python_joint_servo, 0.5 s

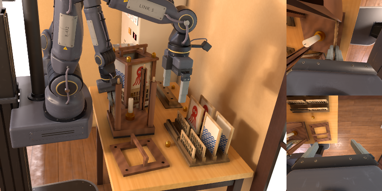R joints 0 5 -18 96 -18 74 -13, 381 -387 364, 0 0 -100, 0 -100 0, 110. L joints -64 50 -24 133 -16 7 -32, 286 15 121, 17 -1 -98, -98 6 -17, 7. Torso joints 549. Base. Camera -10 -1144 756, 32 84 -44, 94 -32 6
right.servo_j([-0.008, 0.083, -0.318, 1.682, -0.320, 1.286, -0.232])
right.gripper.move(0.110)
left.servo_j([-1.116, 0.880, -0.425, 2.316, -0.287, 0.122, -0.561])
left.gripper.move(0.007)
torso.move(0.549)
base.move(0.000, 0.000, 0.000)

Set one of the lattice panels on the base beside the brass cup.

right.servo_j([-0.008, 0.083, -0.318, 1.681, -0.320, 1.287, -0.232])
left.servo_j([-1.111, 0.935, -0.427, 2.315, -0.285, 0.062, -0.554])
left.gripper.move(0.021)
